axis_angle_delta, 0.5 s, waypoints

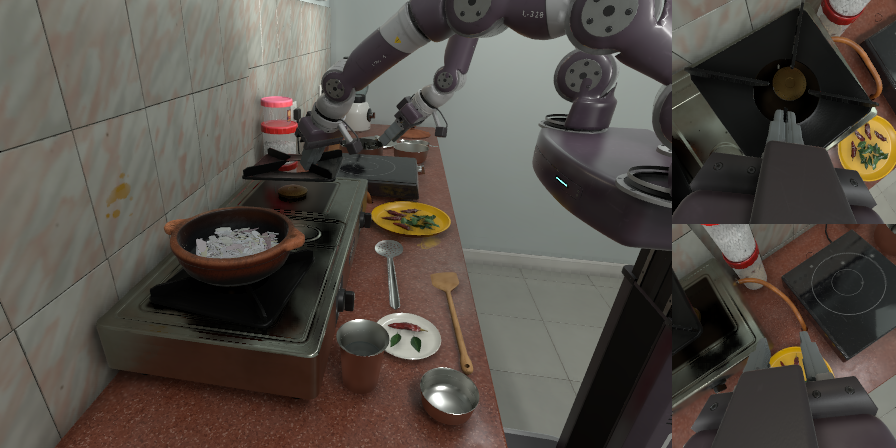R 450 -375 235, 61 -28 -75, -42 -91 -1, 44. L 623 -127 228, 39 -36 -85, -67 -74 0, 4. Base. Camera 415 739 511, 14 -88 -44, -99 -17 2

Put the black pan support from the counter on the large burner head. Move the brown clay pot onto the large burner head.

right position: -0.2 -0.2 0.0; rotation: -0.47 0.47 -0.75 0.5
left position: 2.7 -3.6 -5.0; rotation: -0.31 -0.28 -0.91 2.5; gripper: 0.0
base: 0.0 0.1 0.0
